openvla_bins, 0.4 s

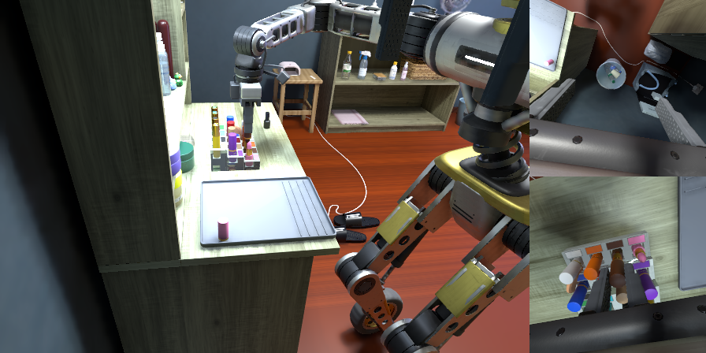R -44 -131 900, -5 85 53, 15 53 -83, 19. L 135 -89 271, -5 85 53, 33 52 -79, 110. Base. Camera 469, 5 -85 -53

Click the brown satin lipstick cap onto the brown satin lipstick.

127 149 142 128 128 128 21 128 128 128 128 128 128 255 128 128 128
